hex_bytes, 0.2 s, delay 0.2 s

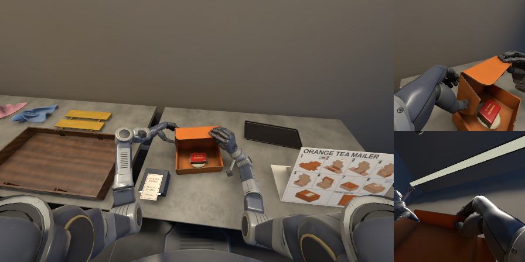R 71 499 378, -81 -13 57, 2 -98 -20, 0, tips 17 42 123, 21 54 126, 4 53 125, -14 50 122, -28 50 110. L -109 550 404, 73 68 -7, -33 26 -91, 46, tips 15 -17 125, 21 -78 125, 4 -78 125, -13 -78 122, -27 -80 109. Base. Head 0 52. Camera 1525, 0 78 62, 100 0 0

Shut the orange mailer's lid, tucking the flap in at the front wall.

8047FF7FE800800800FFF800800800800800800800800800800800800800800800800800800800800800832800800800800800800800800800800800800800800800800800800800800
